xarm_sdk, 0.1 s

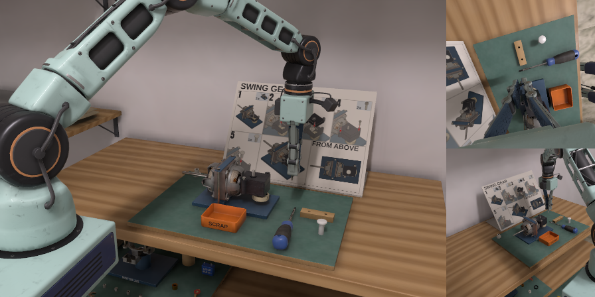R 547 -328 131, -1 -1 -100, -100 7 1, 7. Base. Camera -453 -464 533, 90 29 -34, 30 -95 0
arm.set_servo_cartesian([547.2, -328.3, 130.7, 179.6, -0.4, -93.9])
arm.set_gripper_position(46)
base.move(0.0, 0.0, 0.0)

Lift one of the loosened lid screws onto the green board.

arm.set_servo_cartesian([534.4, -373.1, 109.6, 179.8, -0.7, -93.9])
arm.set_gripper_position(0)
base.move(-0.1, 0.1, 0.0)
